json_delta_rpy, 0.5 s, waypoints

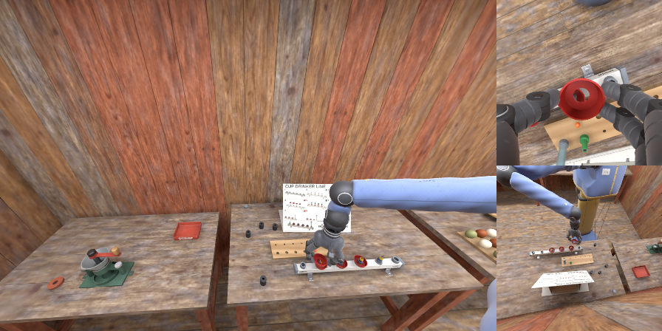R 489 -441 155, 0 0 -100, 57 82 0, 48, tips 0 -34 176, 15 36 178, -15 36 178. Base. Camera 143 -31 881, 85 -20 -50, -23 -97 0

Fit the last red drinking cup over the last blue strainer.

{"arm": {"position": {"x": -18.1, "y": -196.5, "z": 24.8}, "rotation": {"roll": -0.4, "pitch": 0.2, "yaw": 0.0}, "grip": 0.22, "thumb": {"thumb_x": 0.0, "thumb_y": 3.7, "thumb_z": -0.9}, "index": {"index_x": 0.0, "index_y": -2.5, "index_z": -0.5}, "middle": {"middle_x": 0.0, "middle_y": -3.4, "middle_z": -0.6}}, "base": {"forward": -0.1, "left": -0.1, "turn_left": 0.0}}
